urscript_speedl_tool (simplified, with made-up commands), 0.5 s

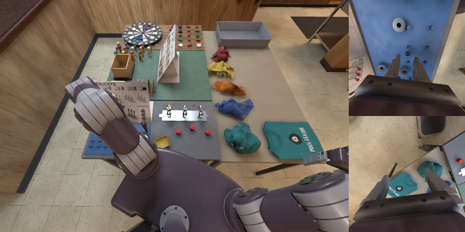R 553 558 97, 0 100 0, -91 0 42, 94. L -335 861 340, -1 100 0, -19 0 -98, 35. Base. Head 25 60. Camera 918, 0 87 50, 100 0 0

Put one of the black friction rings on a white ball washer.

right: speedl(in_tool([0.000, 0.000, 0.000, 0.00, 0.00, 0.00]), a=5)
right: rq_move(0)
left: speedl(in_tool([-0.001, 0.003, 0.063, 0.02, 0.00, 0.00]), a=5)
left: rq_move(190)
set_base([0.000, 0.000, 0.000])
set_head([0.00, 0.00])
